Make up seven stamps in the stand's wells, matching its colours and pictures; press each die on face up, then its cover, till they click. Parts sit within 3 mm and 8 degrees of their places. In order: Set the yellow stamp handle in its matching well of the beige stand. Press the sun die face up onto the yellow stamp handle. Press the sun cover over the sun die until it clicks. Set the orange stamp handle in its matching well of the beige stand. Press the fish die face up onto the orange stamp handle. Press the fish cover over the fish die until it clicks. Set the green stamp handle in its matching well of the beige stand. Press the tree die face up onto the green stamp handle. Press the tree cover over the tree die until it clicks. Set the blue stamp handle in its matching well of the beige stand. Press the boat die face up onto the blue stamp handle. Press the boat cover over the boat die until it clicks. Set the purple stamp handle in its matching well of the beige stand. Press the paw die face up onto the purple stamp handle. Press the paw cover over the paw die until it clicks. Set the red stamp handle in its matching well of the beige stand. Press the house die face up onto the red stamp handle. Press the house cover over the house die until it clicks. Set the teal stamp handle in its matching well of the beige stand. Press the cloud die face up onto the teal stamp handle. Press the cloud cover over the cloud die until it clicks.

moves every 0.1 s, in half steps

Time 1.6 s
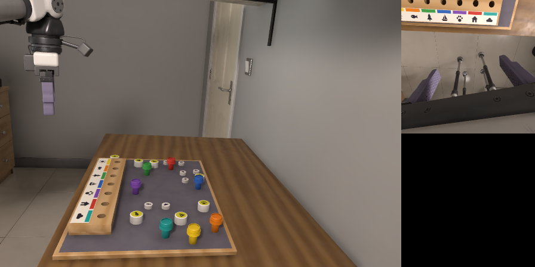C516 R415545428499600500541500409110e387510346

hold
Re507510500
Re520524501
hold
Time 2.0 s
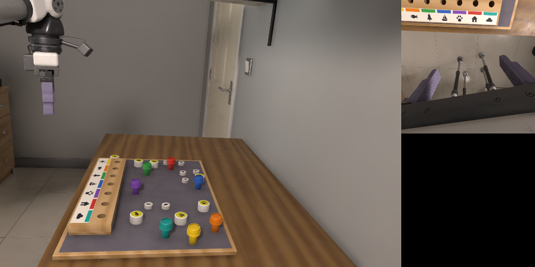C516 R415545428499600500541500409110e388512346

Re511514502
hold
hold
hold
B503500500
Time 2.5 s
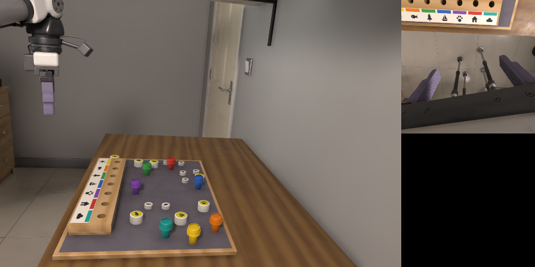C516 R415545428499600500541500409110e390514346

B514500500
B530500500
B544500500
B551500500
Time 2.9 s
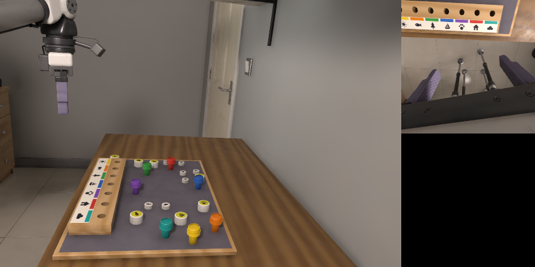C516 R424545432500600500541500409110e399514350

B547500500
B535500500
B517500500
hold
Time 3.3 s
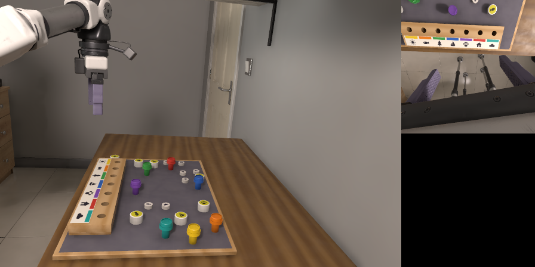C516 R438546438499600500541500409110e413514357

hold
hold
hold
hold
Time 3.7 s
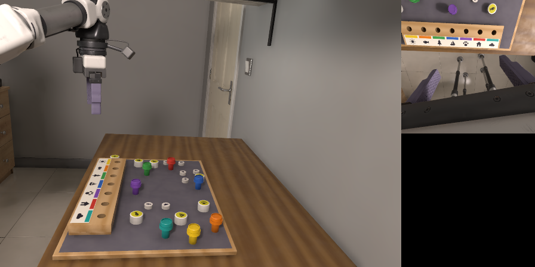C516 R437545438499600500541500409110e412514356

hold
R511508495500502500460
R528518488500502500460
R552532476500504500460
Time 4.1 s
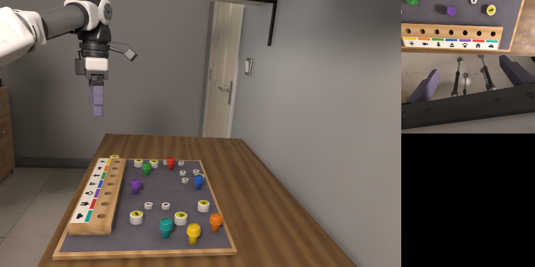C516 R440547437499600500540500408109e413516356

R571542465500506500500
R583552458500508500460
R588556458499510498464e495514489
R589556459500510497500e490498493
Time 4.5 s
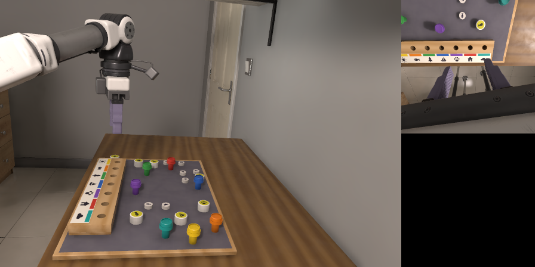C516 R455557429499600500535500406052e414522354

R589552457500508497500e498504497
R589554457500508497500
R590556458499508498500
R589556459499508498500
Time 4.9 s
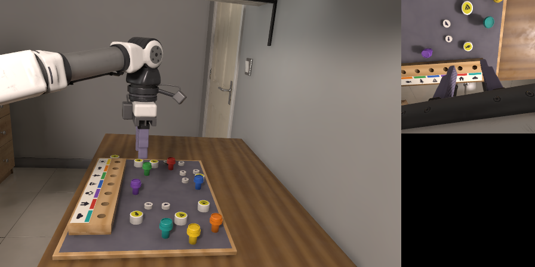C516 R473568420499600500530500404044e415525353

R589554459499508498500
R588556458500510497500
R587560461500510497500
R584564460500508497500
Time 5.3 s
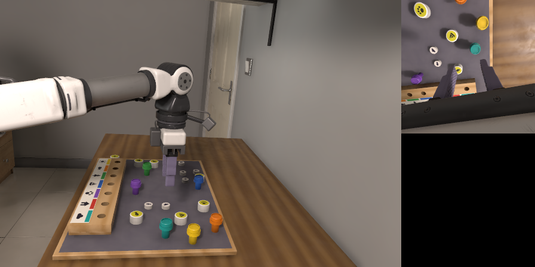C516 R490580411499600500523500403044e421532356

R581566462499508498500
R569566469499508498500
R554562476499506498500
R534548486500504497500
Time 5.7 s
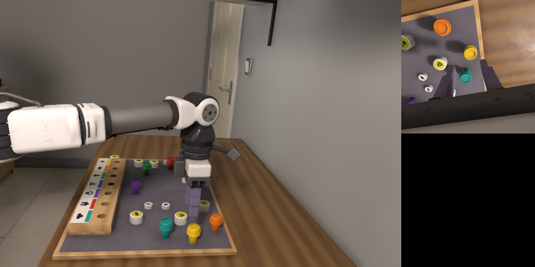C516 R504594404499600500518500402044e426540360

R517532493
R504516499
hold
hold
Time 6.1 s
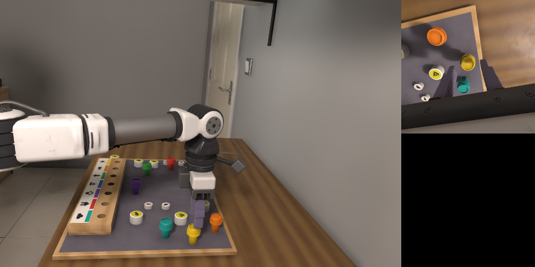C516 R506598403500600500517500402044e427542361

hold
R499508498
R497518500
R496532501
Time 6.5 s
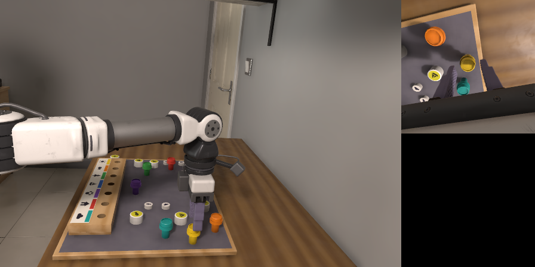C516 R506600403500600500517500402044e427543360

R496540501
R497536500
R498524501
hold
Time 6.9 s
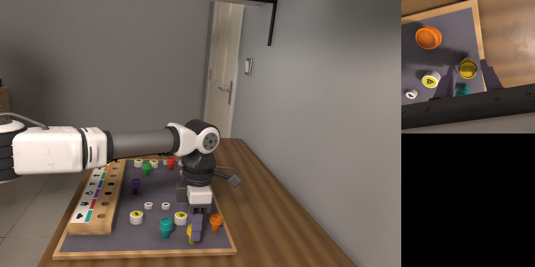C516 R505607403500600500517500402044e427546360

R500502500
hold
R500500500500502500460
R500500500500502500460
R500500500500500500460
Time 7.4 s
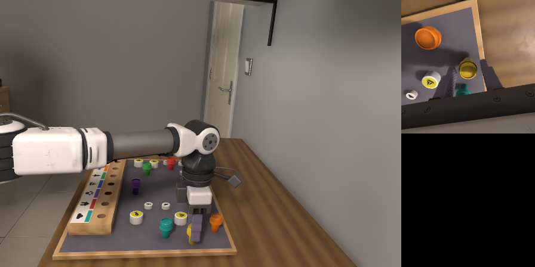C516 R505607403500600500516500401044e427546360

hold
R500500500500500500461
hold
R500492500
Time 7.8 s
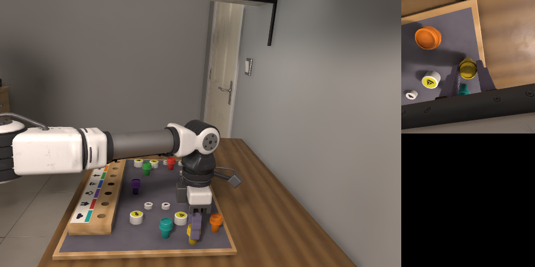C516 R505607403500600500517500401030e427546360

R498478501
R493454510
R481432525
R468426545
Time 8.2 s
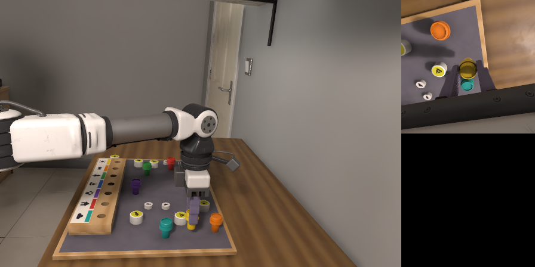C516 R503596407501600500517500401030e426542360

R452436563
R440458579
R433478586
R433492589
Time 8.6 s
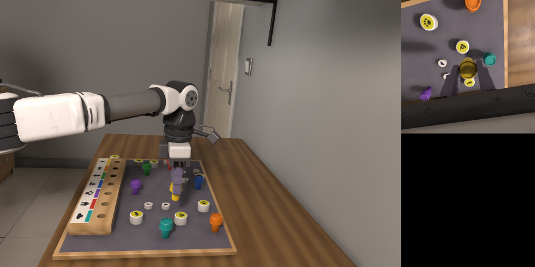C516 R491589423501600499517499401030e426536361

R433498589501500502500
R433500589
R431500590
R431500590
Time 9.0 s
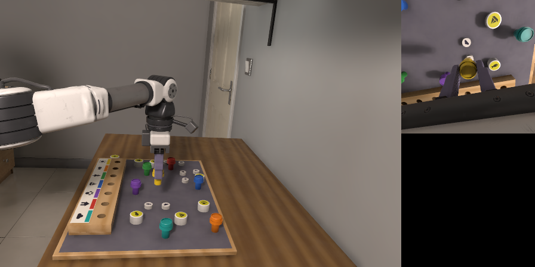C516 R478588441501600500517500401030e429534365

R433500589
R433502589501500502500
R433502589
R433500589
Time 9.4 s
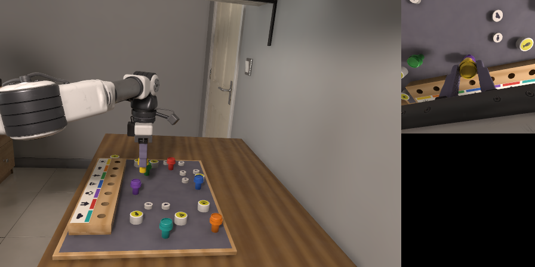C516 R464589460500600500516500401030e435532373

R433500589
R431500590
R433500589
R433500589
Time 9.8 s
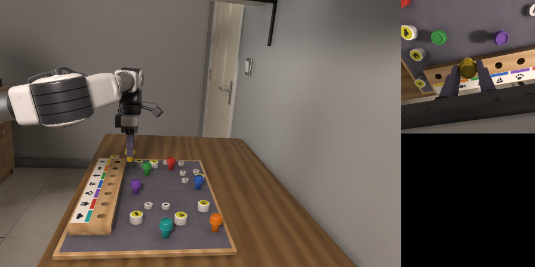C516 R451589478500600499517499401030e442530387

R433500589
R435500585
R443500575
R455500558
